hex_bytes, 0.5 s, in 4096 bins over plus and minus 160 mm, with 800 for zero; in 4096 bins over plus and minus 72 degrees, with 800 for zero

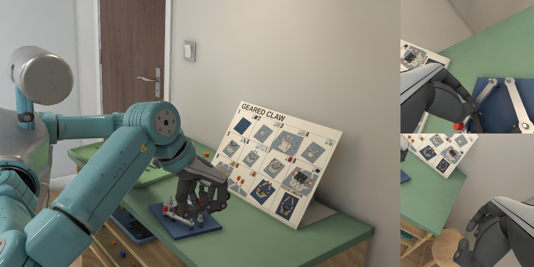R 21 367 653, 0 100 0, 90 0 44, 8, tips 18 30 107, 18 63 108, 6 43 74. L 26 531 1005, 0 100 0, -97 0 23, 0, tips 20 -42 122, 17 -54 124, 7 -45 63. Base. Camera 574, 1 30 95, 100 -5 0

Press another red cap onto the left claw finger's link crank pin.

800800800800800800EAF8008008008008008008008008007FD8017F7800800800F648008B18207FD75682F800800800800800800
